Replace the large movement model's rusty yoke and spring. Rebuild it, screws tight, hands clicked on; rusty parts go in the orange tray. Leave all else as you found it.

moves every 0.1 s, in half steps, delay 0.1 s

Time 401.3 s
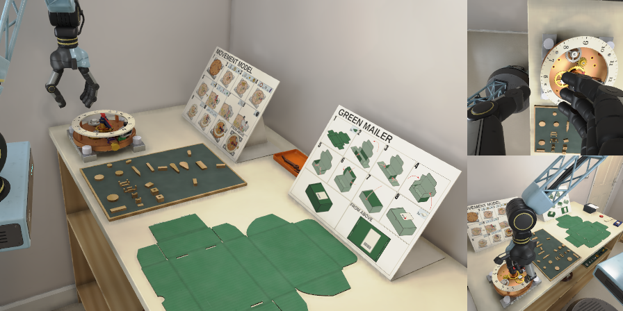C528 R374652625499600500587500549057t500459676i530539678m500540678r470540678e387515531

R450422459t500487500i500512500m500512500r500512500
R435432445t500487500i500512500m500512500r500512500
R430440441t500487500i500512500m500512500r500512500
R436454446498500499500t500489500i500511500m500510500r500510500
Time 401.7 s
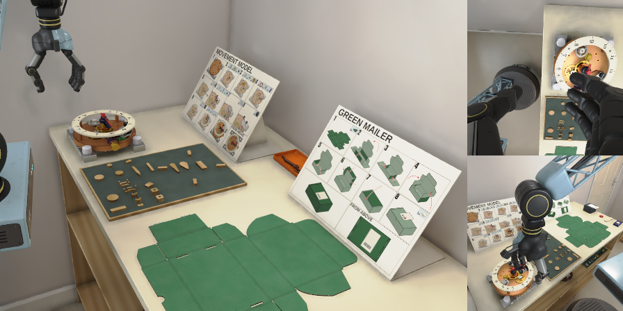C528 R362637615500600501587500549085t500445676i530553678m500554678r470554679e378507517

R452466459i500507500
R475482478
hold
hold
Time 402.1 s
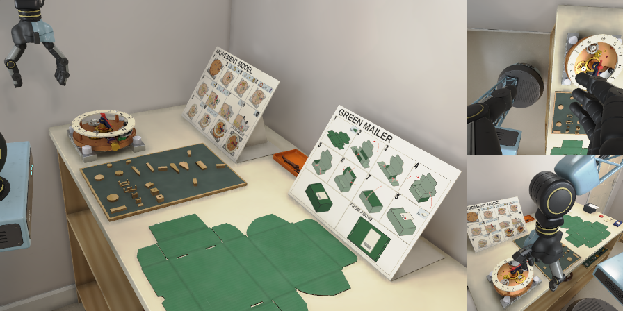C528 R356633609500600500587500549098t500438676i530560678m500560678r470560679e374505511

hold
Rm500501500
hold
hold
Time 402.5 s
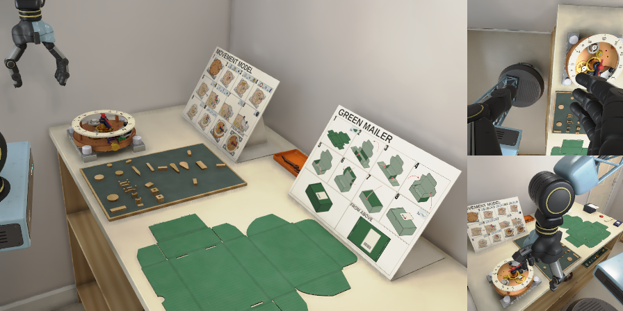C528 R356633609500600500587500549099t500438676i530560678m500560678r470560679e374505511

hold
hold
hold
hold
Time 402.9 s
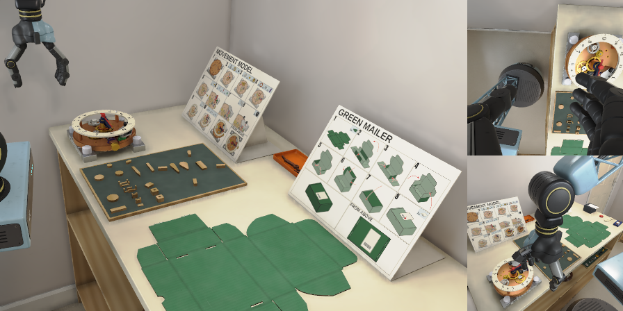C528 R356633609500600500587500549099t500438676i530560678m500560678r470560679e374505511

hold
hold
hold
hold
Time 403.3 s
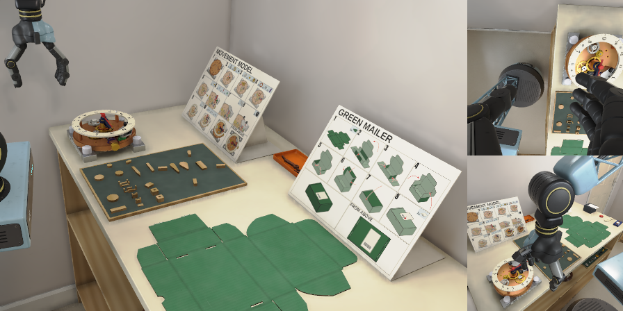C528 R356633609500600500587500549099t500438676i530560678m500560678r470560679e374505511

done
